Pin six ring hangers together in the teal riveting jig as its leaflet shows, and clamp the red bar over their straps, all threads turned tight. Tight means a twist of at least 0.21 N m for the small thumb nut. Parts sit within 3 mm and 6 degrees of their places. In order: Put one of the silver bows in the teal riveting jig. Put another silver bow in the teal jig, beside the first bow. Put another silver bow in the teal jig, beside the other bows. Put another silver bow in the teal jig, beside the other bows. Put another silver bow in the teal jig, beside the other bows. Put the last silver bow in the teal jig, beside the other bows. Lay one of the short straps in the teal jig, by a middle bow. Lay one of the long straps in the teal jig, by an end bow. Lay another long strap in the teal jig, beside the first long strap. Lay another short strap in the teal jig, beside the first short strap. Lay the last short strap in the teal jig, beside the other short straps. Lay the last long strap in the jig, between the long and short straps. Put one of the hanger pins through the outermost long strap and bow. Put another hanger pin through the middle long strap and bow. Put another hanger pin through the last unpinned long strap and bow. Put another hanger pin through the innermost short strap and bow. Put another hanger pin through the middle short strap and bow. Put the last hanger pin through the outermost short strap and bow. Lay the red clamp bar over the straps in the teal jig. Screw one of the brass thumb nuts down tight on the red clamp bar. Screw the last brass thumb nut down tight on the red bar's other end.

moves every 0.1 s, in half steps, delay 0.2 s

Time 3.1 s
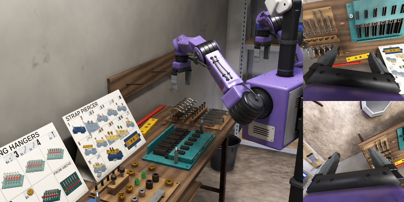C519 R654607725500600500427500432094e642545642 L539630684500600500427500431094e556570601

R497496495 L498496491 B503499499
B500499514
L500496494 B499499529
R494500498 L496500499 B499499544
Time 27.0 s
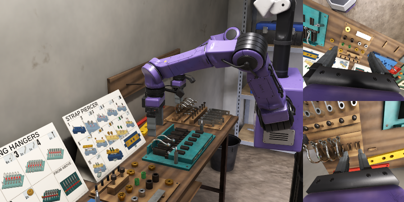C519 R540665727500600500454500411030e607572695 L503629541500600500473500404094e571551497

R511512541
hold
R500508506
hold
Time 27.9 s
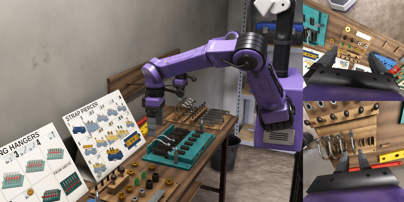C519 R542667737500600500454500411030e607576698 L503629541500600500473500404094e571551498

R500544500
R500536500
R500526500
R500514500
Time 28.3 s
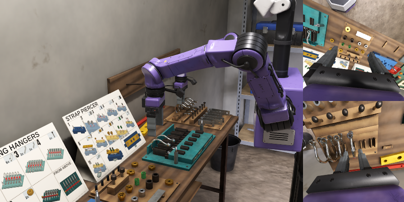C519 R542674737500600500454500411030e605579699 L503629541500600500473500404094e571551498

hold
hold
R500500500500500500476
hold
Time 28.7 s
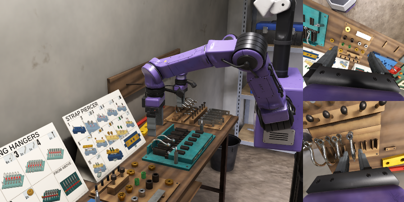C519 R542676737500600500454500411030e605580699 L503629541500600500473500404094e571551498

hold
hold
R500494500
R500474500500500500497
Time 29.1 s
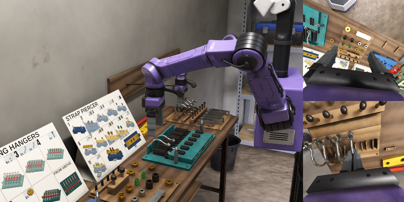C519 R542676737500600500454500411008e605580699 L503629541500600500473500404094e571551498

R500448500
R501418498
R500398494
R494390471e527450481
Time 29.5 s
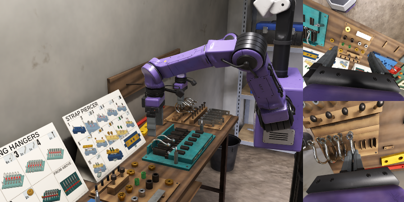C519 R542670737500600500454500411008e607576698 L503629541500600500473500404094e571551498

R487398444
R477430408
R472462381
R467488365
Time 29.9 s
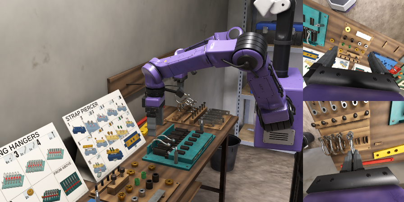C519 R541653729499600500454500411008e611567694 L503629541500600500473500404094e571551498

R466496361
R467498359e477468450
R468500359e475472449
R468500359e473476448
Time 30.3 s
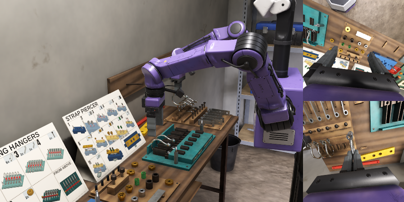C519 R535651707500600501454501411008e608560685 L503629541500600500473500404094e571551498

R468500361
R466498361
R466500361
R467500359
